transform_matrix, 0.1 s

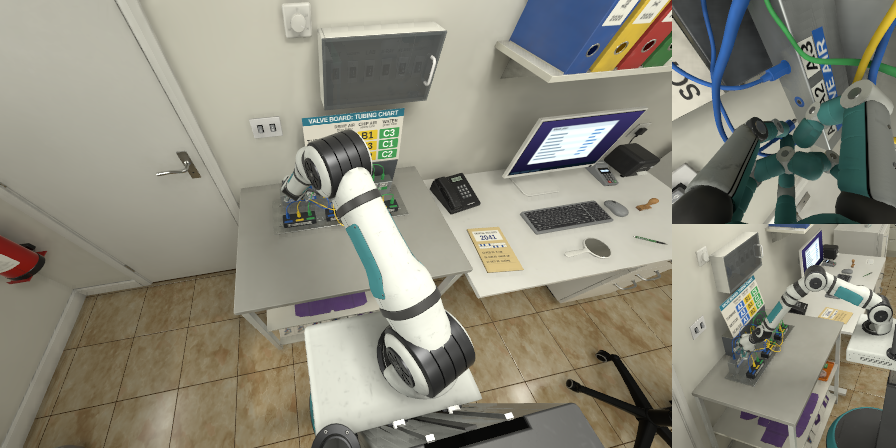R 798 192 977, 75 -1 -66, -14 98 -17, 14, tips 0 -4 144, 26 -8 108, 16 21 108, -5 14 146, 20 7 93. Base. Camera 16 174 1731, 58 -12 -81, -20 -98 0
matrix: -0.646 -0.136 0.751 0.798 -0.217 0.976 -0.009 0.192 -0.732 -0.169 -0.660 0.977; gripper: 0.014; thumb: 0.000 -0.004 0.144; index: 0.026 -0.008 0.108; middle: 0.016 0.021 0.108; ring: -0.005 0.014 0.146; little: 0.020 0.007 0.093
base: 0.000 0.000 0.000

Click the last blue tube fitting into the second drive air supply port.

matrix: -0.646 -0.137 0.751 0.799 -0.215 0.977 -0.007 0.192 -0.732 -0.166 -0.660 0.974; gripper: 0.010; thumb: 0.000 0.010 0.134; index: 0.026 -0.008 0.109; middle: 0.016 0.022 0.108; ring: 0.001 -0.002 0.137; little: 0.020 0.007 0.094
